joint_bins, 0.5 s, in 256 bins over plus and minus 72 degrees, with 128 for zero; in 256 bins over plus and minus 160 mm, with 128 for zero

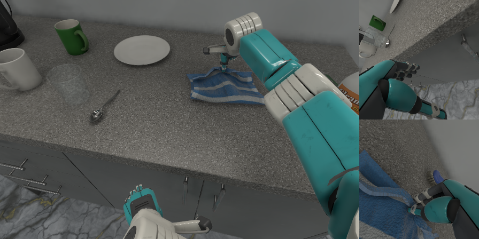R joints 68 39 -41 45 39 -64 25, 481 -342 957, -2 1 -100, 89 -46 -2, 0, tips 8 26 83, 12 36 84, 1 35 83, -7 28 37, -14 28 34. L joints 12 4 -66 134 -28 -115 51, 207 -25 916, 0 0 -100, -100 0 0, 63, tips 10 8 81, 14 -69 82, 3 -70 83, -8 -70 80, -19 -69 68. Torso joints 399. Camera 105 -34 1285, 58 -26 -77, -41 -91 0

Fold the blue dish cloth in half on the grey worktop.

127 128 128 127 125 134 129 0 128 128 128 128 128 128 128 128 128 128 128 128 128 128 128 128 128 128 128 128 128 128 255 128 128 128 128 128 128 128 128 128 128 128 128 128 128 128 128
